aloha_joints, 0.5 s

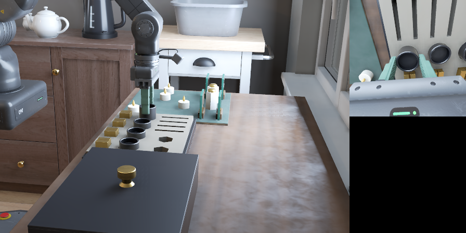R joints -2 47 92 0 41 2, 544 -50 75, 0 0 -100, 1 -100 0, 47. Torso joints 435. Base. Camera 800 -1253 464, -14 94 -32, 99 15 1
[-0.033, 0.815, 1.602, -0.006, 0.720, 0.028, 0.43, 0.435, 0.000, 0.000, 0.000]

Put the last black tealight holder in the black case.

[-0.033, 0.855, 1.606, -0.006, 0.677, 0.029, 0.52, 0.435, 0.000, 0.000, 0.000]
